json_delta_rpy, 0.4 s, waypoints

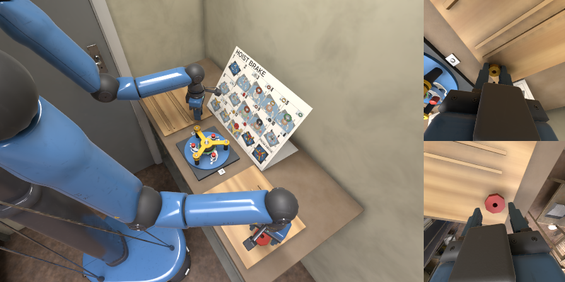R 434 -435 65, 0 0 -100, 39 -92 0, 60. L 516 127 25, 0 0 -100, 66 75 0, 25. Base. Camera 210 -524 790, 30 52 -80, 86 -51 -1

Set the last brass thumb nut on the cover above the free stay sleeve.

{"right": {"position": {"x": 0.0, "y": -0.1, "z": 0.0}}, "left": {"position": {"x": 0.0, "y": -0.7, "z": 9.7}, "grip": 0.16}, "base": {"forward": -0.2, "left": 0.0, "turn_left": 0.0}}
